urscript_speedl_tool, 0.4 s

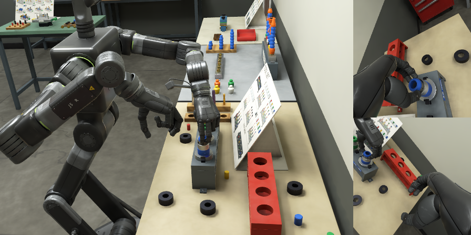R -76 491 867, 0 100 0, 98 0 21, 48, tips 15 15 124, 24 78 125, 6 79 126, -10 41 66, -21 39 60. L 47 654 1100, 0 100 -1, -20 1 98, 24, tips 15 -26 124, 24 -66 126, 5 -65 125, -11 -43 56, -22 -42 51. Base. Camera 832, -3 46 89, 100 7 0

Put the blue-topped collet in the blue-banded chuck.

speedl(in_tool([0.000, 0.000, 0.000, 0.00, 0.00, 0.00]), a=5) # right
rq_move(127) # right
set_thumb([0.000, 0.000, 0.000]) # right
set_index([0.000, 0.000, 0.000]) # right
set_middle([0.000, 0.000, 0.000]) # right
set_ring([0.000, 0.000, 0.000]) # right
set_little([0.000, 0.000, 0.000]) # right
speedl(in_tool([0.000, 0.001, 0.014, 0.00, 0.00, 0.00]), a=5) # left
rq_move(229) # left
set_thumb([0.000, 0.000, 0.000]) # left
set_index([0.000, 0.000, 0.000]) # left
set_middle([0.000, 0.000, 0.000]) # left
set_ring([0.000, 0.000, 0.000]) # left
set_little([0.000, 0.000, 0.000]) # left
set_base([0.000, 0.000, 0.000])
